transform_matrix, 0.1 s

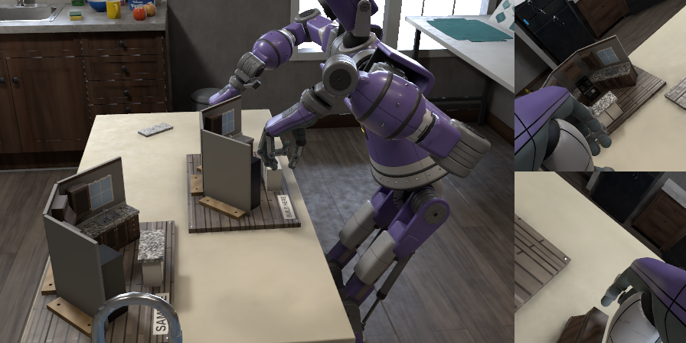R 425 -317 70, 0 0 -100, 99 11 0, 47, tips 15 5 124, 15 90 125, 6 43 74, -10 40 66. L 344 430 287, 0 0 -100, -98 17 0, 21, tips 14 -29 124, 24 -65 125, 7 -65 126, -10 -40 66. Base. Camera 540 1555 831, -11 -89 -44, -99 12 1
right matrix: -0.108 0.994 0.005 0.425 0.994 0.108 0.002 -0.317 0.002 0.005 -1.000 0.070; gripper: 0.047; thumb: 0.015 0.005 0.124; index: 0.015 0.090 0.125; middle: 0.006 0.043 0.074; ring: -0.010 0.040 0.066
left matrix: -0.174 -0.985 -0.001 0.344 -0.985 0.174 0.002 0.430 -0.002 0.002 -1.000 0.287; gripper: 0.021; thumb: 0.014 -0.029 0.124; index: 0.024 -0.065 0.125; middle: 0.007 -0.065 0.126; ring: -0.010 -0.040 0.066
base: 0.000 0.000 0.000

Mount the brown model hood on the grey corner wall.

right matrix: -0.109 0.994 0.005 0.425 0.994 0.109 0.002 -0.317 0.001 0.005 -1.000 0.056; gripper: 0.040; thumb: 0.015 0.010 0.124; index: 0.015 0.085 0.125
left matrix: -0.174 -0.985 -0.002 0.345 -0.985 0.174 0.002 0.430 -0.002 0.002 -1.000 0.287; thumb: 0.015 -0.028 0.124; ring: -0.010 -0.040 0.065
